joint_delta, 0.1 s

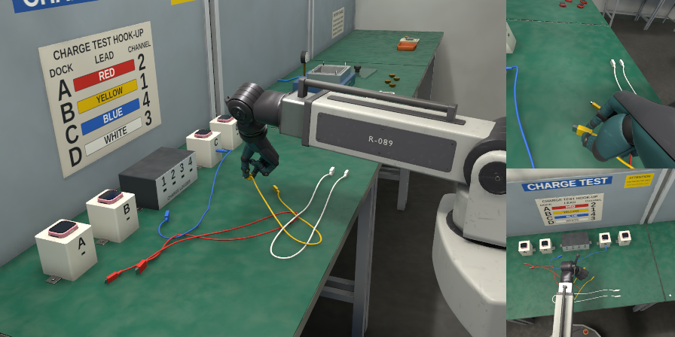R joints 23 94 36 -24 -88 128, 545 -288 72, 47 -6 -88, -73 -60 -34, 0, tips 16 45 121, 16 63 122, 7 33 71, -8 28 65, -17 31 57. Torso joints 568. Base. Camera 337 857 590, 15 -90 -40, -99 -15 -3

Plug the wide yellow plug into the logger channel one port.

R525515490590537457501t502514494i502484496m500500499r500500498l501500501 B500500500
